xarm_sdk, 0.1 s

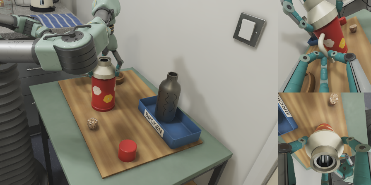R 490 -276 180, 0 0 -100, -53 85 0, 92, tips 0 -55 146, 47 29 147, -44 27 146. L 499 -179 107, 30 -91 -27, -95 -31 0, 5, tips 0 17 145, 7 -5 144, -4 -5 143. Base. Camera 83 -1006 622, 53 65 -54, 81 -57 11
right.set_servo_cartesian([489.6, -276.4, 180.5, 179.7, 0.0, -147.9])
right.set_gripper_position(549)
right.move_thumb(0.0, -55.1, 146.1)
right.move_index(46.9, 28.7, 146.5)
right.move_middle(-44.2, 26.7, 146.4)
left.set_servo_cartesian([498.8, -178.5, 106.7, 179.8, -74.1, -71.7])
left.set_gripper_position(32)
left.move_thumb(0.0, 17.4, 145.3)
left.move_index(7.1, -4.6, 144.2)
left.move_middle(-3.8, -4.7, 142.9)
base.move(0.0, 0.0, 0.0)

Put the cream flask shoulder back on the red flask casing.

right.set_servo_cartesian([490.7, -276.2, 179.0, 179.8, -0.2, -180.4])
right.set_gripper_position(462)
right.move_thumb(0.0, -37.6, 144.6)
right.move_index(23.9, 14.7, 142.0)
right.move_middle(-21.7, 13.2, 141.5)
left.set_servo_cartesian([498.2, -178.3, 107.2, 180.5, -74.0, -72.5])
left.set_gripper_position(63)
left.move_thumb(-2.0, -7.0, 130.5)
left.move_index(-0.2, 16.1, 134.1)
left.move_middle(14.6, 7.9, 127.0)
base.move(0.0, -0.1, 0.0)
